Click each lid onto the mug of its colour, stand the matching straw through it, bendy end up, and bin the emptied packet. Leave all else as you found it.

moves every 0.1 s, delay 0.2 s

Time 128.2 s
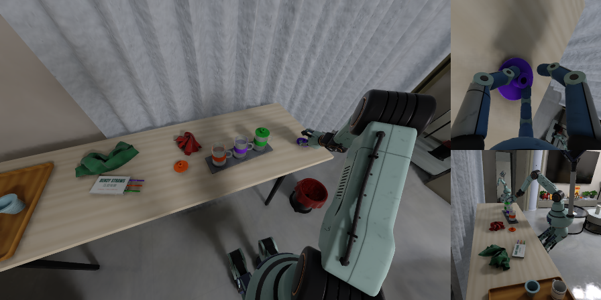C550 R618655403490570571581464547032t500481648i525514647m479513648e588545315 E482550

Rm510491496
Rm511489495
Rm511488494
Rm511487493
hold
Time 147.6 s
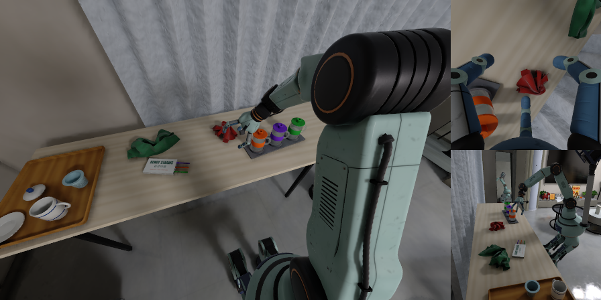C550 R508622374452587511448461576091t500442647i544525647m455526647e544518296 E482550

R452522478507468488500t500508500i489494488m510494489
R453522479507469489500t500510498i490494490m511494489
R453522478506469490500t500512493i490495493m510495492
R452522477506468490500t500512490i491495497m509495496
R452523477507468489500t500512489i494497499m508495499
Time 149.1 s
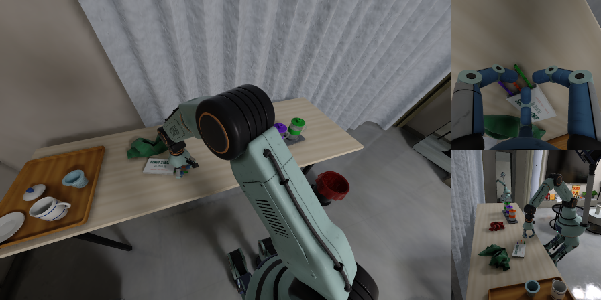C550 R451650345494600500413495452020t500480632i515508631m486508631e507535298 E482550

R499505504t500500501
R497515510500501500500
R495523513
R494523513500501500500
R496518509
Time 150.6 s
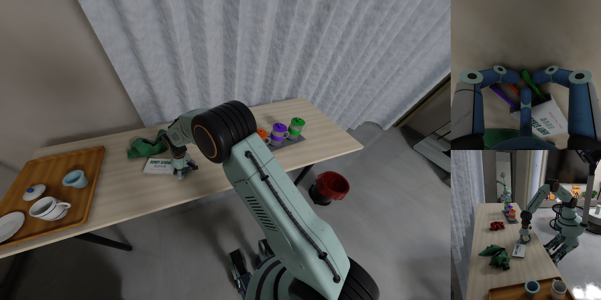C550 R449663352494600501412495453023t500481632i517510632m483510632e502546304 E482550

Rm504497500
Rt500503501i497498501m504497500
Ri497498501m504497500
Rt500502501i497498501m504498500
Rt500503501i501500501m504498500
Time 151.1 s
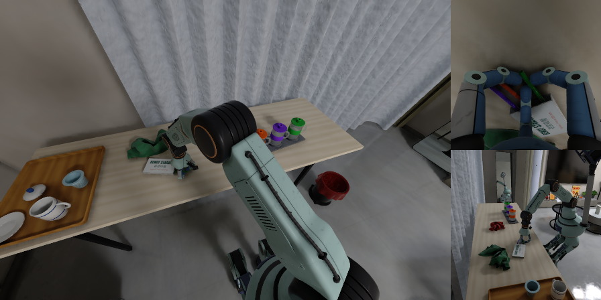C550 R449663352494600501412495453013t500486631i512508632m488507632e502546304 E482550

Rt500503501m505498500
Rt500504501m505498500
Rt500504501m505498500
Rt500504501m505498500
Rt500504501
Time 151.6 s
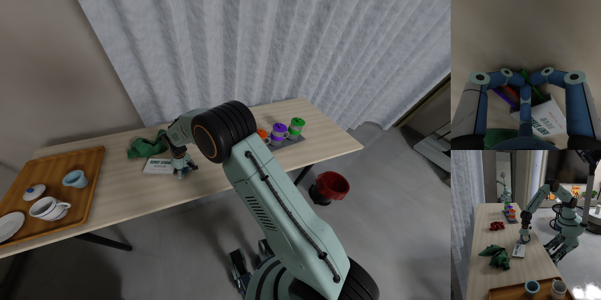C550 R449663352494600501412495453006t500490632i512507632m492504633e502546304 E482550

Rt500501500m501500499
Rt500501498i496498498m503498497
Rt500502498i495497497m505497496
hold
hold
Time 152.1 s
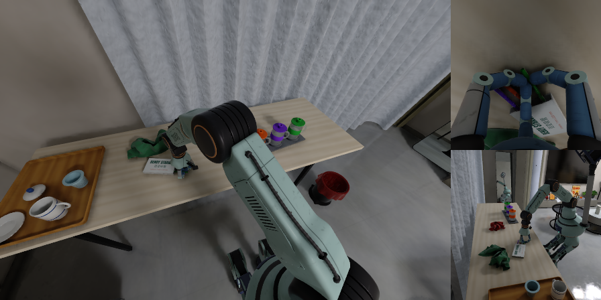C550 R449663352494600501412495453004t500492632i513507632m494504632e502546304 E482550

hold
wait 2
R503500500500500499500
R507497499500500497500
R516496499
R524497498
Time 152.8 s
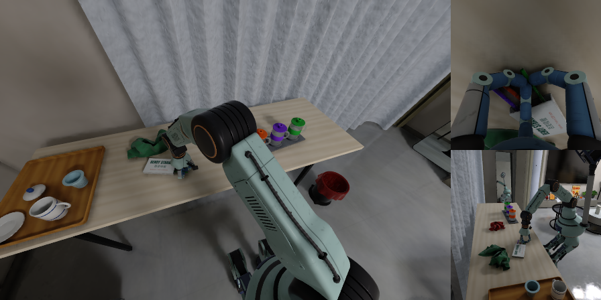C550 R450663352495600501412496453003t500493632i512507632m494503632e502546304 E482550

R534498499500500499500
R540499498
R541499497
R541498497499500499500
R541496498499500497500
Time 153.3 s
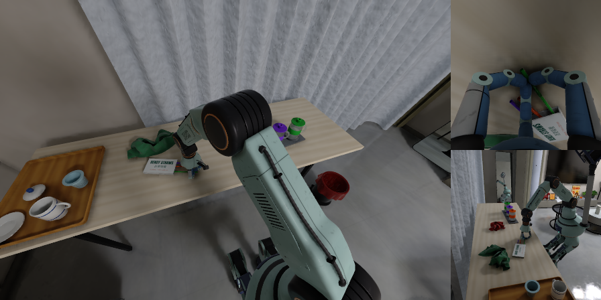C550 R466662351497600501412498453003t500493632i512507632m494503632e511537304 E482550

R541493498500501495500
R539485498500501491500
R537477499499500487500
R538469503500498487500
R541463507502497488500
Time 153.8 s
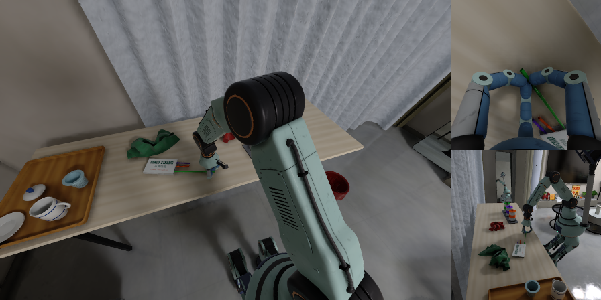C550 R488657349507600500412506453003t500492632i512507632m494503632e520529301 E482550

R545461511502496487500
R546461514503495485500
R546461516503494483500
R547462516503494482500
R548463516504494482500
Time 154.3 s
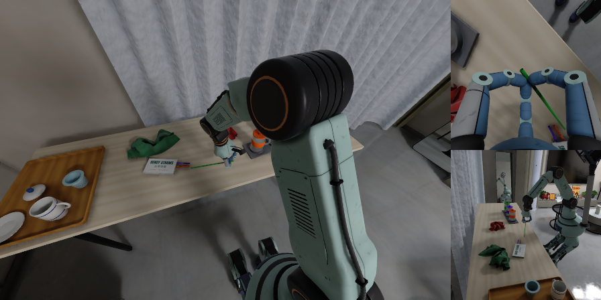C550 R512637355530595505420528448003t500492632i512507632m494503632e528520294 E482550

R549463517504495481500
R549464518503495480500
R548465518503494479500
R548465518504494479500
R549464518504494479500
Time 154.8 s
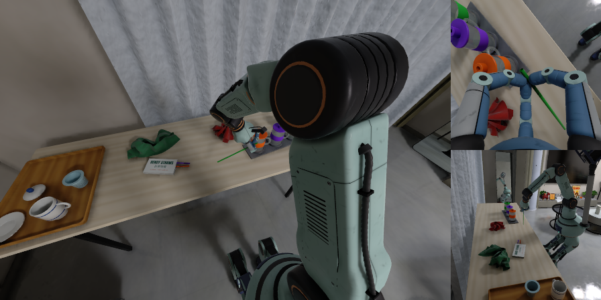C550 R539618364558580515439555442003t500492632i512507632m494503632e534516291 E482550

R548465518504495480500
R549465518504495480500
R548465518504495480500
R547465519504495480500
R547464520504495480500
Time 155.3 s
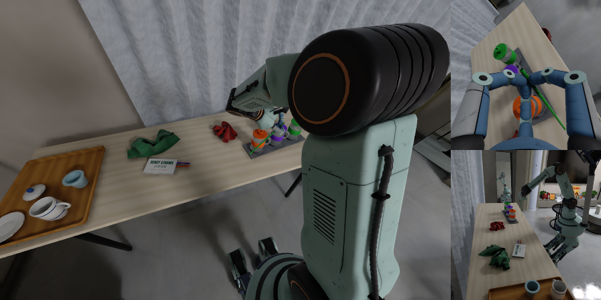C550 R566598374580554527469575442003t500492632i512507632m494503633e539514289 E482550

R547464520504495480500
R547464520504495480500
R546466521504496481500
R541469519504496483500
R533475516504496486500
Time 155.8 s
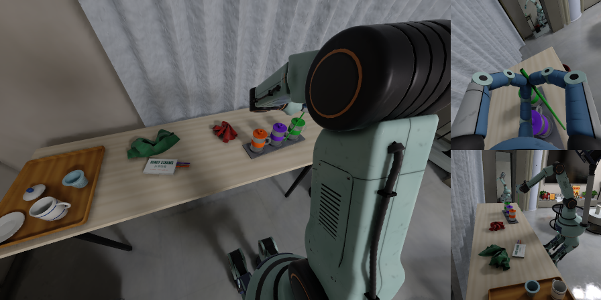C550 R592578385590522537502584446003t500492632i512507632m494503633e545515292 E482550

R519484510503498491500
R507494504
hold
R499500500500499499500
hold
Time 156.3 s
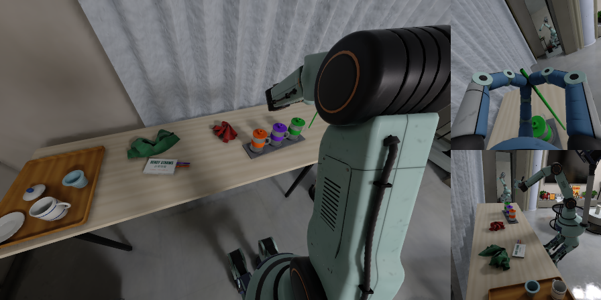C550 R604569391591505541518585450003t500492632i512507632m494503633e548516294 E482550

R500500500
R500501503
R500504515501500500500
R501507530502501501500
R501509539502501501500
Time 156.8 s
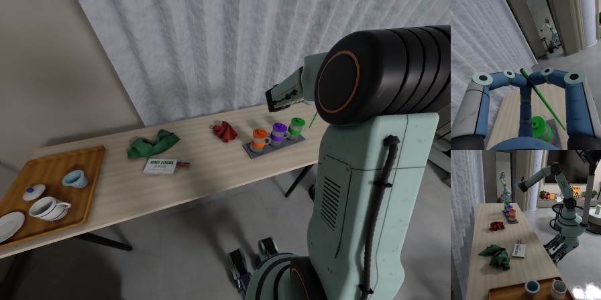C550 R604569392591504542519585450003t500492632i512507632m494503633e548517296 E482550

R501510541502500500500
R500509538502500500500
R500509533502500500500
R500509522
R500510511501499500500
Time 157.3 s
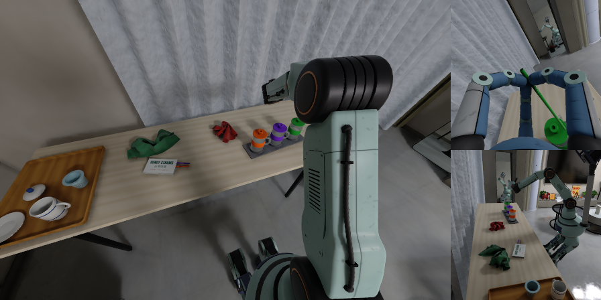C550 R604574412592504540517586453003t500492632i512507632m494503633e548531312 E482550

R500510503
R500510500
R500513500
R500516500
R500524500
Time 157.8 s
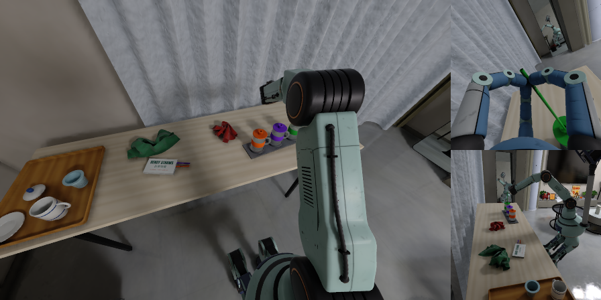C550 R604580417591504541517587454003t500492632i512507632m494503633e548535315 E482550

R499531500
R499536501
R500536501
R501535500
R500532500
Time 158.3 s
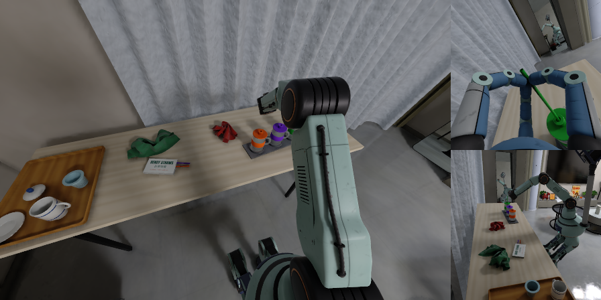C550 R604595417591504541517587454003t500492632i512507632m494503632e548543321 E482550

R500524500
R500517500
R500509500
hold
hold
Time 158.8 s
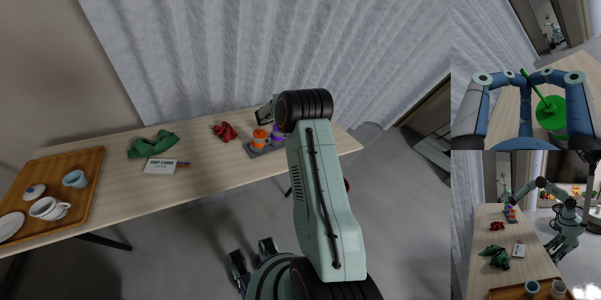C550 R604609417591504541517587454003t500492632i512507632m494503632e548550325 E482550

hold
Rt500499499i498499498m501500498
Rt500492500i502502499m494504499
Rt500488501i505503501m489506500
Rt500489502m489506501
Rt500494501i504502501
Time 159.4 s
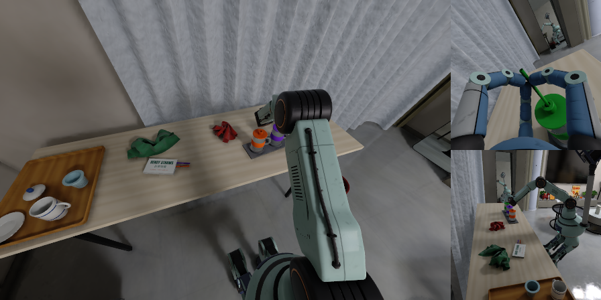C550 R604609417591504541517587454012t500486632i514508631m490506631e548549325 E482550

Rt500498500m497502501
Rm499501500
R498500499
R488499495
R477498490
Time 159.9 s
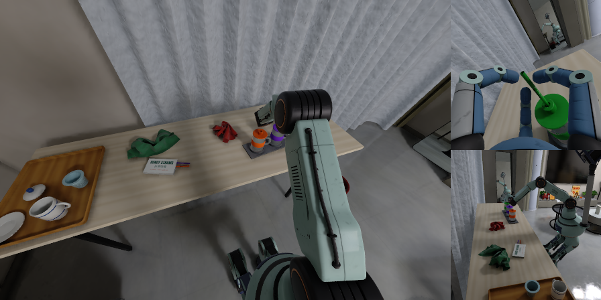C550 R604609417591504541517587454024t500480633i517510632m483510633e548549325 E482550

R469499487500500501500
R465500486499500503500
R457505486499501508500
R448508484499503514500
R444511483498504517500
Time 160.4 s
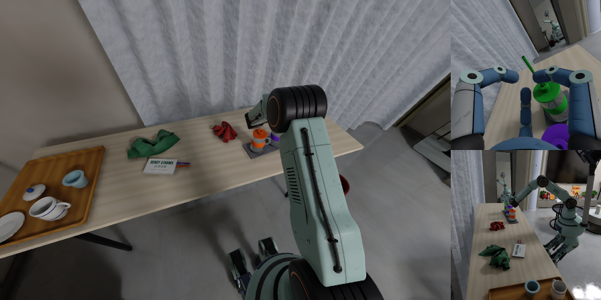C550 R586609410591509541512588453024t500480633i517510632m482510633e539544321 E482550

R442511482497503518500
R444512481497504519500
R444512481497504520500
R445513481497504519500
R445514481497504519500
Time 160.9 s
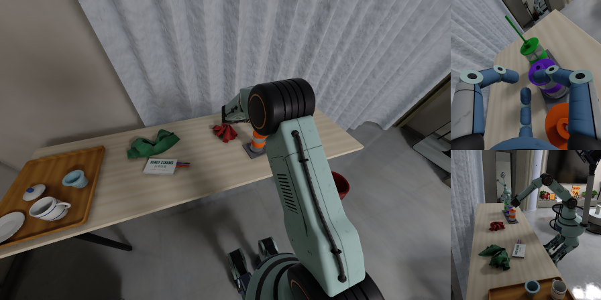C550 R556616399585541534480584449024t500480633i517510632m482510633e528538313 E482550

R445515480496504520500
R445515479496503520500
R446516478496503519500
R447516478496503519500
R446517478495503519500
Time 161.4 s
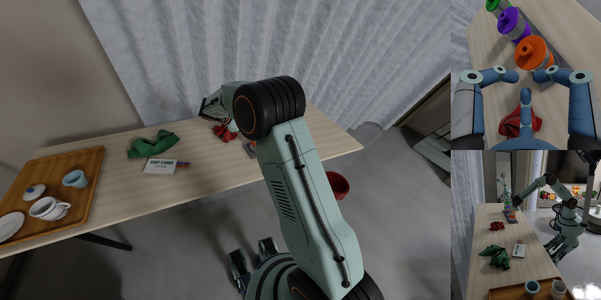C550 R526625387568569525450569447024t500480633i517510632m482510633e520535308 E482550

R448517478495503518500
R448518477495503518500
R448518477495503518500
R448517477496503518500
R448517477496503518500
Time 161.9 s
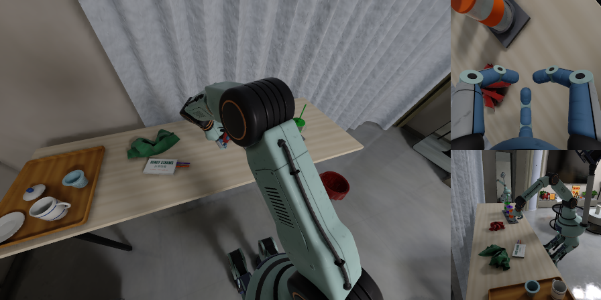C550 R496635374543589515428544446024t500480633i517510632m482510633e515535304 E482550

R448517476495503518500
R449517477495503518500
R448517477495503518500
R448517478495503518500
R453516480496503517500
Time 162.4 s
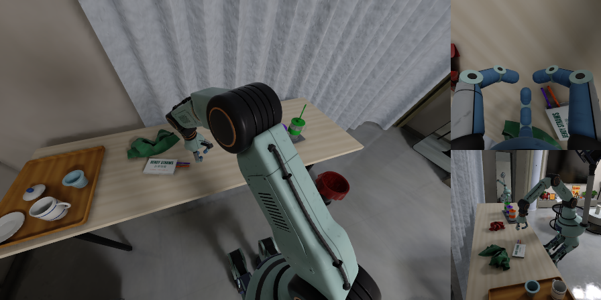C550 R467644360513599505416514448024t500480633i517510632m482510633e509537302 E482550

R463513484496503514500
R478507491498502509500
R493503498
hold
hold
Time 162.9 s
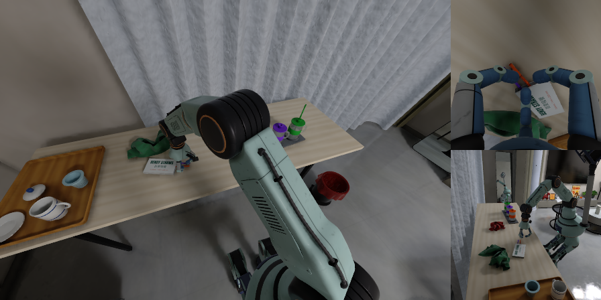C550 R450649353494600500413495451024t500480633i517510632m482510633e506539301 E482550

hold
hold
R499510507499498500500
R498520514499496500500
R498525517500495500500
R498523515500495500500
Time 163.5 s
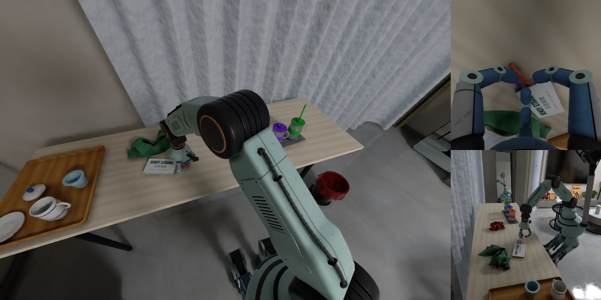C550 R450652355494600499414494450024t500480633i517510632m482510633e505543304 E482550

R498517509
R499513505501499500500
R500510502
R500509500
R500508499
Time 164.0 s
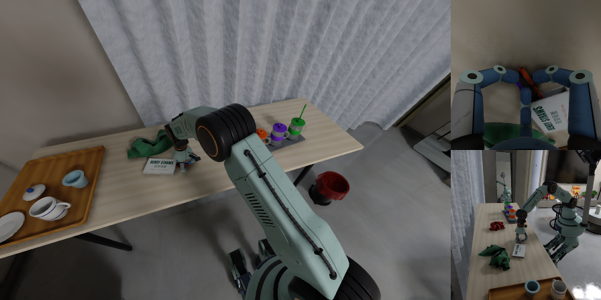C550 R449662360494600499417495445023t500481631i517510632m482510633e502551308 E482550

hold
Rt500498502
hold
Ri500500501
Rt500497503
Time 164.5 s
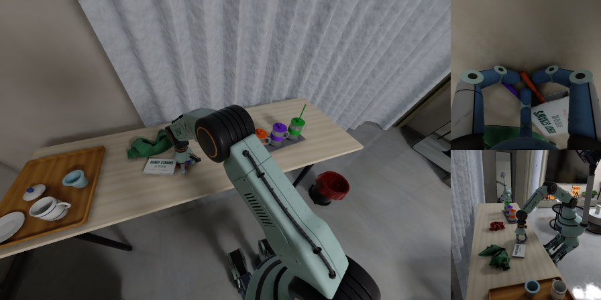C550 R449663360494600500417495445023t500481631i517510632m483510633e502551308 E482550

Ri500501502
Rt500503502i496498501m504497500
hold
R500503501i496498500m504498500
Rt500503501i496498500m505498500
Rt500503501i496498500m505498500
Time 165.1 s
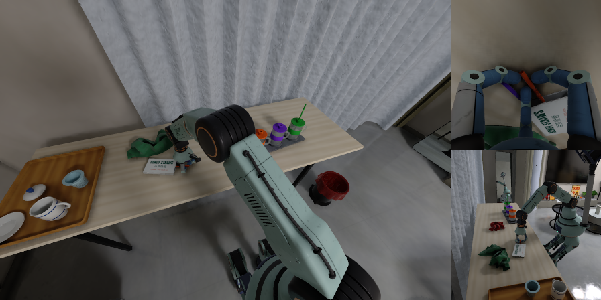C550 R449663360494600500417495445017t500484632i514508632m486508633e502551308 E482550

R499502499i496498501m504497500
Rt500503501i501500501m505497500
Rt500504501i501501500
Rm505498499
Rt500504500m505498499
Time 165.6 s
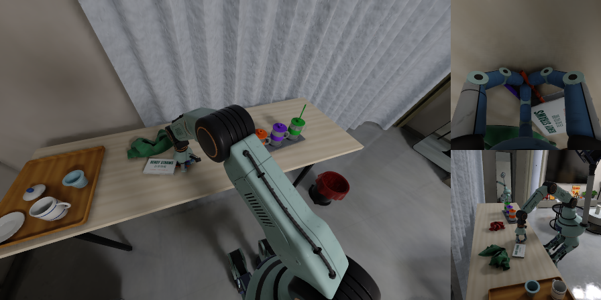C550 R449663360494600500417495445008t500488632i512506633m490505633e502551308 E482550

Rt500504500
Rt500504501m504498500
Rt500499500i499500500m501500499
Rt500501499i496498498m504498497
Rt500502498i495497497m505497496
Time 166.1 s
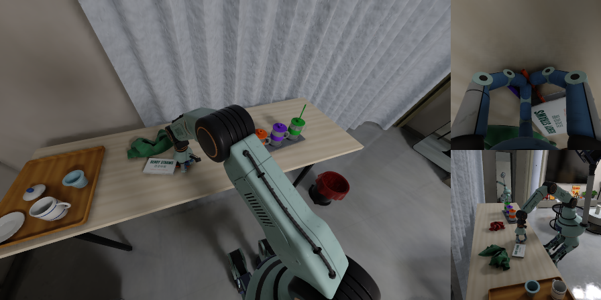C550 R449663360494600500417495445004t500493633i513508633m493504633e502551308 E482550

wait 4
R500502500
hold
hold
hold
R503499500500500499500
R507496499500500497500
R516496500
